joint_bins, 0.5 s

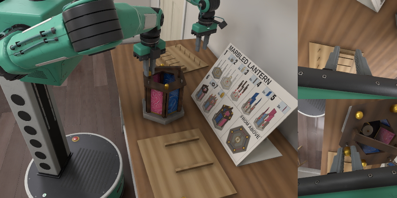R joints 119 22 -111 115 -68 72 -50, 458 -31 227, -1 0 -100, 71 71 -1, 15. L joints 109 42 -113 88 -75 81 -7, 652 274 194, -1 0 -100, -75 -66 1, 33. Torso joints 607. Base. Camera 599 -825 740, -14 77 -63, 98 18 1

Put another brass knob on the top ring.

126 127 121 131 122 120 131 0 128 128 128 128 128 128 128 77 127 128 128 128
